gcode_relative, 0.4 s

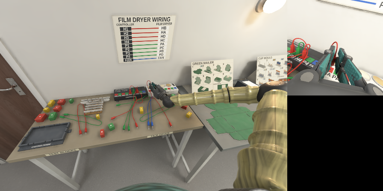R 848 -315 113, 99 17 -2, 17 -99 0, 13. Base. Head -17 38. Camera 133 -26 610, 75 -23 -61, -29 -96 0

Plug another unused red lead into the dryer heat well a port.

G91 G1 X11.2 Y-0.1 Z-8.5 A0.0 B0.0 C0.0 S0.0
